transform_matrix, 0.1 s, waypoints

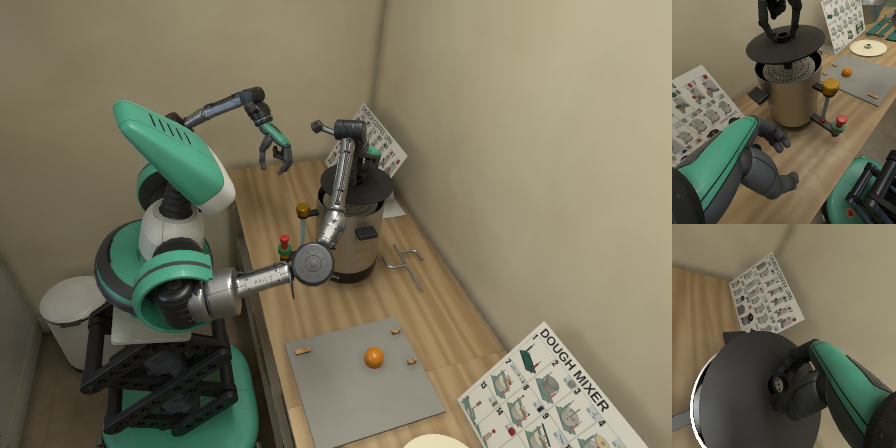R 580 52 337, 1 -1 -100, 71 70 0, 28, tips 15 24 124, 24 67 125, 6 67 126, -10 42 56, -22 42 51. L 377 252 269, -30 -31 -90, -90 41 15, 37, tips 15 -20 124, 24 -73 125, 6 -73 125, -10 -40 66, -22 -39 60. Base. Camera 166 -917 1034, 27 72 -64, 95 -30 6
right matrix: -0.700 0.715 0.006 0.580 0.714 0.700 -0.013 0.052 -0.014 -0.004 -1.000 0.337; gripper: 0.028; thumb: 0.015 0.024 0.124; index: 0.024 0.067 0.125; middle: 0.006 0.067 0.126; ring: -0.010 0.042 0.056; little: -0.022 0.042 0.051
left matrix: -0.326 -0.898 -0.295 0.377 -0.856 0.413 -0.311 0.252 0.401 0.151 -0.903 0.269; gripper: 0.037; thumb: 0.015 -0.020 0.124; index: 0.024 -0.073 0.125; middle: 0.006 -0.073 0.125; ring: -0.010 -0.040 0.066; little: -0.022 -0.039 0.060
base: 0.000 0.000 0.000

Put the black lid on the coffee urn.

right matrix: -0.715 0.699 0.004 0.571 0.699 0.715 -0.014 0.064 -0.013 -0.008 -1.000 0.313; gripper: 0.014; thumb: 0.016 0.042 0.120; index: 0.023 0.058 0.123; middle: 0.006 0.059 0.123; ring: -0.010 0.042 0.057; little: -0.021 0.040 0.053
left gripper: 0.038; thumb: 0.016 -0.020 0.124; ring: -0.010 -0.040 0.065; little: -0.021 -0.039 0.060
base: 0.000 0.000 0.001
